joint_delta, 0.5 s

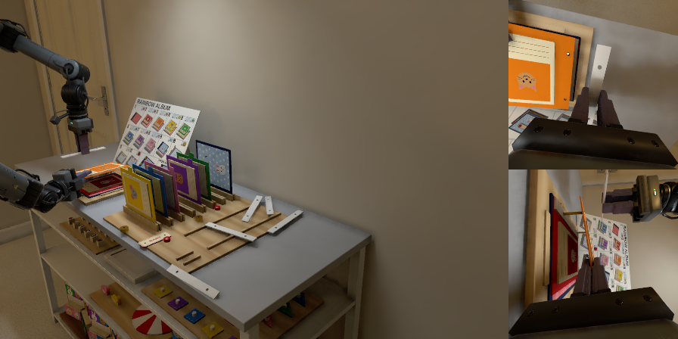R joints -22 -1 -19 70 -14 37 66, 347 -7 76, 88 48 -2, -5 13 99, 6. L joints 63 31 -100 90 -65 -23 145, 416 157 114, 0 0 -100, 1 100 0, 19. Torso joints 634. Base. Camera -184 -1316 555, 67 66 -34, 70 -72 -1

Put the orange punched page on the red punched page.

R517498497464501521494495 L500500500500500500500495
